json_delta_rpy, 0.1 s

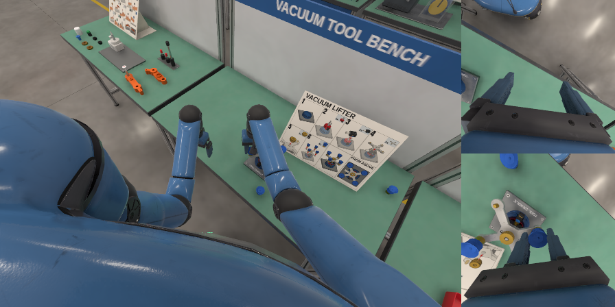R 546 121 128, 0 1 -100, -44 90 1, 36. L 461 337 120, 0 0 -100, 0 100 0, 94. Base. Camera 94 27 851, 47 20 -86, 39 -92 0

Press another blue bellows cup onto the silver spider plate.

{"right": {"position": {"x": 0.0, "y": -0.1, "z": 0.6}, "grip": 0.00}}
